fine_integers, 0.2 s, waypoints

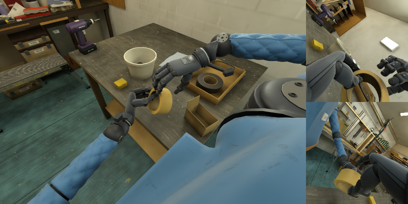R 317 -341 210, 21 36 -91, 38 83 41, 67, tips 16 5 123, 27 88 125, 6 89 125, -16 88 121. L 386 -330 156, -36 -93 10, -93 36 -7, 7, tips 16 -30 123, 24 -53 124, 6 -55 124, -13 -48 121. Camera 96 -57 552, 48 -45 -75, -69 -73 0
31745,-34111,21038,6451,28801,6130,6655,1638,535,12336,2733,8823,12502,560,8858,12462,-1630,8831,12085,38600,-32991,15563,8314,-13189,10226,737,1617,-3027,12317,2406,-5343,12445,560,-5486,12448,-1265,-4794,12084

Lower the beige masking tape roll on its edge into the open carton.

31910,-33601,19684,6289,28814,6089,5568,1738,1735,12336,2733,8323,12502,560,8606,12462,-1633,8567,12085,38580,-32998,15604,8323,-13175,10209,0,2184,-6427,10813,2205,-3427,11529,560,-4302,11883,-1267,-4424,11902
